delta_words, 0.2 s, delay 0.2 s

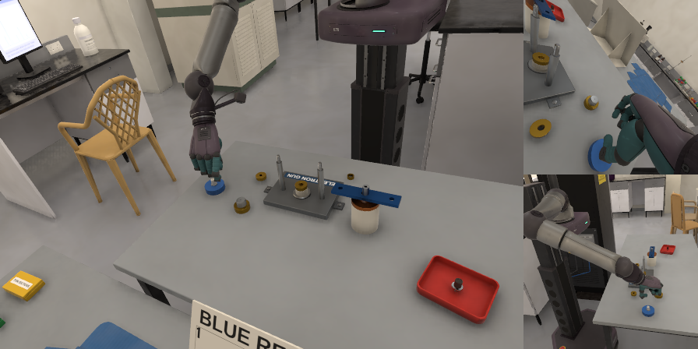R -190 514 707, 1 100 -7, 5 -7 -100, 20, tips 16 23 106, 17 72 108, 7 44 74, -10 40 66, -21 39 60. Base. Camera 578, -9 60 80, 99 15 0

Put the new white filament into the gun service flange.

R left 35 down 22 away 27 cw 1 open 1t500500500i500500500m500500500r500500500l500500500 B500500500
